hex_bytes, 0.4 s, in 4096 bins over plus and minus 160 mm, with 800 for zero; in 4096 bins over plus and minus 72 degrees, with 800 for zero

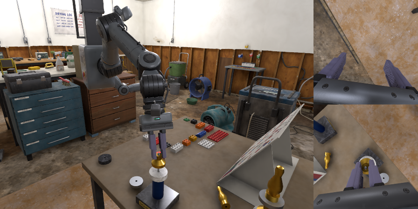R 11 330 473, 11 92 -39, -97 1 -25, 19. L 37 598 1732, 1 100 0, -31 0 -95, 94. Base. Camera 1323, 1 34 94, 100 -1 0

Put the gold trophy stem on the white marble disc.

78B8008F5800800800FF6800800800800800800000800800800
